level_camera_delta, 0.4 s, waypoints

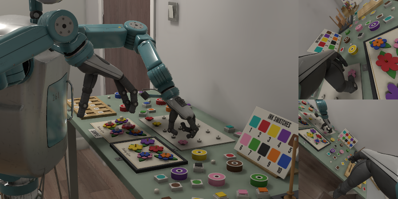R -98 301 993, 0 100 0, 91 0 41, 96, tips 15 -12 123, 21 106 124, 4 106 125. L 112 532 1432, 0 100 0, -81 0 59, 21, tips 17 -22 106, 17 -72 108, 6 -43 74. Base. Camera 564, 0 27 96, 100 0 0

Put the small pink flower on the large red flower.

R500500500 L504507504501500500501t499500500i500500500m500500499
